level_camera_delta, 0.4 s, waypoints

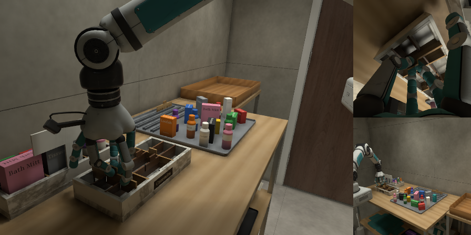R -123 280 464, 5 100 7, 51 -8 86, 2, tips 0 -7 146, 89 -29 145, 6 8 148, -6 8 148, -43 -14 147. Base. Camera 354, 1 32 95, 100 -5 0

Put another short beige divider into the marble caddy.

R499501499499500499498t500511494i500500500m491490493r510490492l500500500
